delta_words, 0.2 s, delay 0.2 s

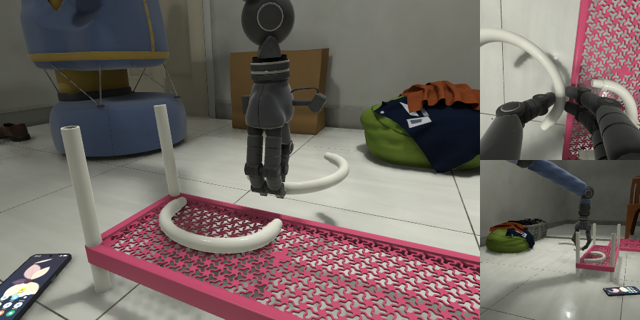R 57 206 495, 6 100 6, -44 8 -90, 13, tips 0 -18 176, 15 17 178, -15 17 178. Camera 340, -1 31 95, 100 3 0

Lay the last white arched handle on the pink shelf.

R left 1 up 14 near 50 cw 17 tipleft 1 close 13t500524488i500480491m500481492
